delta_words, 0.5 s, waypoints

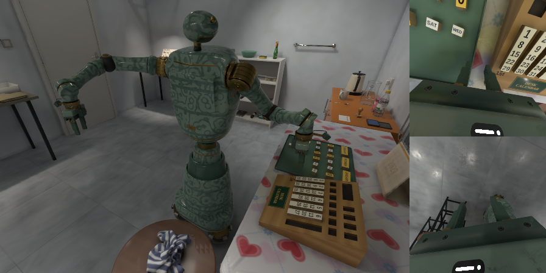R -631 445 890, 0 100 0, -1 0 100, 55. L 434 532 720, 12 99 -8, -50 -1 -87, 31. Base. Camera 1369, 0 48 88, 100 1 0

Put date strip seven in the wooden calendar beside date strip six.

R right 0 L right 77 down 8 away 180 tipaway 4 tipleft 5 open 6
